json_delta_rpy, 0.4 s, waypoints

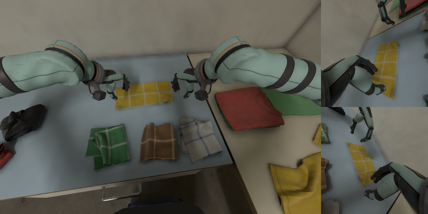R 521 -111 229, 2 1 -100, 82 58 2, 29, tips 12 19 104, 18 61 105, 3 60 106. L 546 98 212, 1 -1 -100, -79 61 -1, 38, tips 12 -14 104, 18 -64 105, 4 -65 105. Base. Head -5 38. Camera 228 -8 566, 57 -7 -82, -8 -100 3

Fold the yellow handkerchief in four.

{"right": {"position": {"x": -28.8, "y": -15.4, "z": 10.4}, "rotation": {"roll": 0.1, "pitch": 0.4, "yaw": 6.6}, "thumb": {"thumb_x": 0.2, "thumb_y": 0.6, "thumb_z": 0.1}, "index": {"index_x": -0.1, "index_y": -0.4, "index_z": 0.0}, "middle": {"middle_x": 0.0, "middle_y": 0.1, "middle_z": 0.0}}, "left": {"position": {"x": 19.7, "y": -22.2, "z": 0.9}, "rotation": {"roll": -0.4, "pitch": -0.2, "yaw": -15.6}, "grip": 0.52, "thumb": {"thumb_x": 0.0, "thumb_y": 1.9, "thumb_z": 0.0}, "index": {"index_x": 0.0, "index_y": -1.9, "index_z": 0.0}, "middle": {"middle_x": 0.0, "middle_y": -2.8, "middle_z": 0.0}}, "base": {"forward": -0.1, "left": -0.1, "turn_left": 0.0}}
